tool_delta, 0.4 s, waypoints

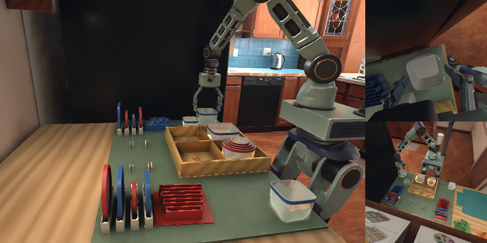R 140 323 1183, 0 100 0, 98 0 19, 110. Base. Camera 408, 1 32 95, 100 -4 0

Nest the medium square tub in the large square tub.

R500500499500500500483
